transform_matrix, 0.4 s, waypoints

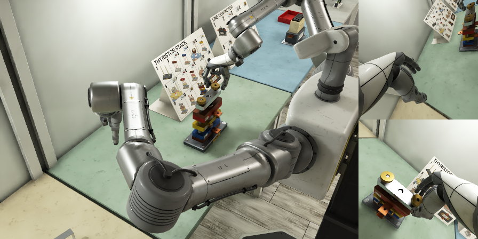R 494 -152 225, 0 0 -100, 99 17 0, 43, tips 14 21 134, 26 80 136, 7 80 135, -11 44 71. L 565 340 285, 0 0 -100, -76 65 0, 69, tips 12 -8 134, 26 -93 136, 7 -93 135, -11 -44 71. Base. Camera -81 903 987, 46 -64 -62, -81 -58 0
right matrix: -0.171 0.985 0.004 0.494 0.985 0.171 0.005 -0.152 0.004 0.004 -1.000 0.225; gripper: 0.043; thumb: 0.014 0.021 0.134; index: 0.026 0.080 0.136; middle: 0.007 0.080 0.135; ring: -0.011 0.044 0.071
left matrix: -0.646 -0.764 -0.003 0.565 -0.764 0.646 -0.001 0.340 0.003 0.002 -1.000 0.285; gripper: 0.069; thumb: 0.012 -0.008 0.134; index: 0.026 -0.093 0.136; middle: 0.007 -0.093 0.135; ring: -0.011 -0.044 0.071
base: 0.000 0.000 0.000

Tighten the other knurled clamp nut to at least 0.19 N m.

right matrix: -0.124 0.992 -0.003 0.493 0.992 0.124 0.001 -0.153 0.001 -0.003 -1.000 0.225; gripper: 0.034; thumb: 0.015 0.025 0.134; index: 0.026 0.074 0.136; middle: 0.007 0.075 0.135
left matrix: -0.646 -0.764 -0.003 0.565 -0.764 0.646 -0.001 0.339 0.003 0.002 -1.000 0.285; middle: 0.007 -0.094 0.135
